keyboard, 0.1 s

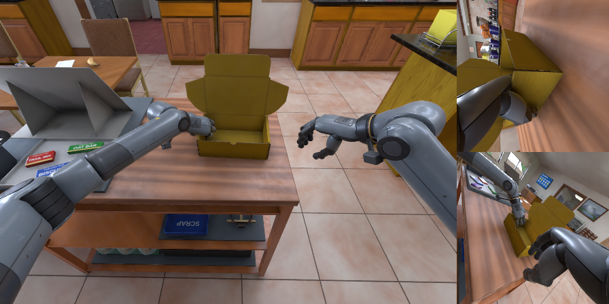R 221 387 400, -17 97 19, -62 -26 74, 29, tips 16 24 124, 26 70 124, 6 70 125, -15 70 121. L -104 519 622, -8 77 63, -100 -7 -4, 5, tips 15 -45 121, 25 -66 124, 6 -67 123, -14 -68 121. Base. Head 0 45. Camera 1397, 0 71 71, 100 0 0

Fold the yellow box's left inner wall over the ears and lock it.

R> x1 L> w3 x5
